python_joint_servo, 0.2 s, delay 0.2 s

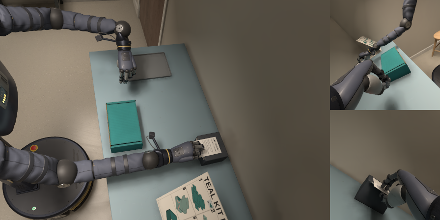R joints 29 4 0 61 36 -4 -33, 776 -239 936, 77 1 -64, 64 0 77, 12, tips 16 35 123, 23 62 124, 6 63 124, -10 40 65, -21 39 58. L joints 47 39 -45 85 102 -76 -58, 520 134 986, -9 -24 -97, -4 97 -24, 0, tips 15 -40 123, 23 -48 125, 6 -49 124, -9 -40 59, -21 -40 54. Torso joints 778. Camera 429 -511 1873, 24 45 -86, 96 -25 14
right.servo_j([0.514, 0.061, -0.001, 1.058, 0.632, -0.065, -0.578])
right.gripper.move(0.012)
right.move_thumb(0.016, 0.035, 0.123)
right.move_index(0.023, 0.062, 0.124)
right.move_middle(0.006, 0.063, 0.124)
right.move_ring(-0.010, 0.040, 0.065)
right.move_little(-0.021, 0.039, 0.058)
left.servo_j([0.816, 0.687, -0.787, 1.491, 1.785, -1.320, -1.016])
left.gripper.move(0.000)
left.move_thumb(0.015, -0.040, 0.123)
left.move_index(0.023, -0.048, 0.125)
left.move_middle(0.006, -0.049, 0.124)
left.move_ring(-0.009, -0.040, 0.059)
left.move_little(-0.021, -0.040, 0.054)
torso.move(0.778)

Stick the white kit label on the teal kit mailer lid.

right.servo_j([0.524, 0.063, -0.008, 1.043, 0.635, -0.059, -0.576])
right.gripper.move(0.022)
right.move_thumb(0.015, 0.028, 0.125)
right.move_index(0.023, 0.065, 0.125)
right.move_middle(0.006, 0.066, 0.125)
right.move_ring(-0.010, 0.040, 0.066)
right.move_little(-0.021, 0.039, 0.060)
left.move_thumb(0.016, -0.043, 0.122)
left.move_index(0.024, -0.050, 0.125)
left.move_middle(0.006, -0.048, 0.124)
left.move_ring(-0.010, -0.042, 0.061)
left.move_little(-0.020, -0.040, 0.054)
